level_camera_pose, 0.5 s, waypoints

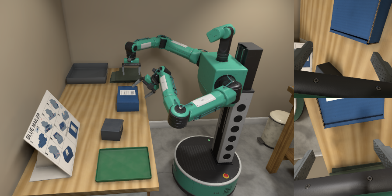R -104 706 1527, 0 100 0, -100 0 -10, 110. L -29 710 1258, -71 69 11, 70 71 6, 110. Base. Camera 880, 1 52 86, 100 -2 0
R474676632500600500400500490110 L493677565429569511570571506110 B500500500

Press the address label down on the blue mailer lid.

R473674639500600500400500490110 L493677564
